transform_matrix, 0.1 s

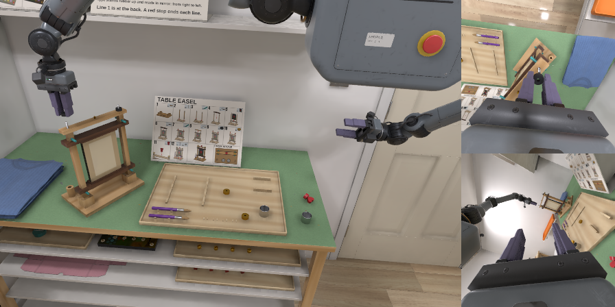R 324 -70 1106, -13 99 10, 48 15 -86, 56. L 84 843 1189, 0 -1 -100, 2 100 -1, 20. Base. Camera -726 264 1593, 85 6 -52, 10 -99 5
right matrix: 0.866 0.482 -0.133 0.324 0.068 0.150 0.986 -0.070 0.496 -0.863 0.097 1.106; gripper: 0.056
left matrix: -1.000 0.023 0.003 0.084 0.023 1.000 -0.006 0.843 -0.003 -0.006 -1.000 1.189; gripper: 0.020
base: 0.000 0.000 0.000

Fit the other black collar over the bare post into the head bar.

right matrix: 0.866 0.483 -0.134 0.324 0.068 0.152 0.986 -0.070 0.496 -0.863 0.099 1.106
left matrix: -1.000 0.018 0.001 0.083 0.018 1.000 -0.001 0.846 -0.001 -0.001 -1.000 1.177; gripper: 0.000
